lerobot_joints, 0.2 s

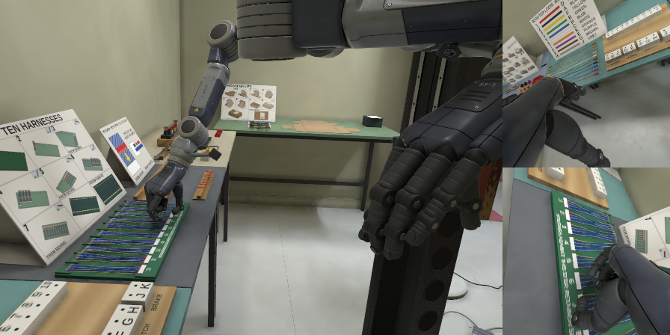R joints 48 84 -143 85 -11 -3 102, 480 -224 26, 0 0 -100, 80 60 0, 20, tips 17 23 107, 17 71 108, 6 44 74, -10 40 66, -22 39 59. L joints -5 85 90 131 -54 -113 -118, 302 380 274, 0 0 -100, -100 0 0, 96, tips 15 12 123, 21 -106 124, 4 -106 125, -13 -107 122, -28 -104 102. Torso joints 654. Base. Camera 559 603 411, -33 -90 -28, -94 33 4
{"right_j1.pos": 47.6, "right_j2.pos": 83.8, "right_j3.pos": -143.0, "right_j4.pos": 84.6, "right_j5.pos": -11.3, "right_j6.pos": -3.0, "right_j7.pos": 102.2, "right_grip.pos": 20, "right_thumb_x.pos": 17.1, "right_thumb_y.pos": 23.0, "right_thumb_z.pos": 106.5, "right_index_x.pos": 16.7, "right_index_y.pos": 71.3, "right_index_z.pos": 107.8, "right_middle_x.pos": 5.7, "right_middle_y.pos": 43.9, "right_middle_z.pos": 74.1, "right_ring_x.pos": -9.9, "right_ring_y.pos": 40.1, "right_ring_z.pos": 65.8, "right_little_x.pos": -21.6, "right_little_y.pos": 38.8, "right_little_z.pos": 59.4, "left_j1.pos": -5.1, "left_j2.pos": 85.3, "left_j3.pos": 90.0, "left_j4.pos": 130.7, "left_j5.pos": -54.2, "left_j6.pos": -113.1, "left_j7.pos": -118.0, "left_grip.pos": 100, "left_thumb_x.pos": 15.0, "left_thumb_y.pos": 12.0, "left_thumb_z.pos": 123.1, "left_index_x.pos": 21.1, "left_index_y.pos": -105.7, "left_index_z.pos": 124.2, "left_middle_x.pos": 4.0, "left_middle_y.pos": -106.2, "left_middle_z.pos": 125.3, "left_ring_x.pos": -12.5, "left_ring_y.pos": -106.9, "left_ring_z.pos": 121.5, "left_little_x.pos": -28.1, "left_little_y.pos": -104.4, "left_little_z.pos": 102.2, "t1.pos": 653.9, "forward.pos": 0.0, "left.pos": 0.0, "turn_left.pos": 0.0}

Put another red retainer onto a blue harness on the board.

{"right_j1.pos": 55.9, "right_j2.pos": 83.7, "right_j3.pos": -143.9, "right_j4.pos": 89.1, "right_j5.pos": -10.5, "right_j6.pos": -8.0, "right_j7.pos": 101.9, "right_grip.pos": 21, "right_thumb_x.pos": 17.1, "right_thumb_y.pos": 23.1, "right_thumb_z.pos": 106.3, "right_index_x.pos": 17.3, "right_index_y.pos": 71.2, "right_index_z.pos": 107.5, "right_middle_x.pos": 5.7, "right_middle_y.pos": 44.1, "right_middle_z.pos": 74.1, "right_ring_x.pos": -10.0, "right_ring_y.pos": 40.4, "right_ring_z.pos": 65.6, "right_little_x.pos": -21.2, "right_little_y.pos": 38.9, "right_little_z.pos": 58.8, "left_j1.pos": -5.2, "left_j2.pos": 85.3, "left_j3.pos": 90.0, "left_j4.pos": 130.7, "left_j5.pos": -54.2, "left_j6.pos": -113.0, "left_j7.pos": -117.9, "left_grip.pos": 100, "left_thumb_x.pos": 15.0, "left_thumb_y.pos": 12.0, "left_thumb_z.pos": 123.1, "left_index_x.pos": 21.1, "left_index_y.pos": -105.7, "left_index_z.pos": 124.2, "left_middle_x.pos": 4.0, "left_middle_y.pos": -106.2, "left_middle_z.pos": 125.3, "left_ring_x.pos": -12.5, "left_ring_y.pos": -106.9, "left_ring_z.pos": 121.5, "left_little_x.pos": -28.1, "left_little_y.pos": -104.4, "left_little_z.pos": 102.2, "t1.pos": 653.9, "forward.pos": 0.0, "left.pos": 0.0, "turn_left.pos": 0.0}
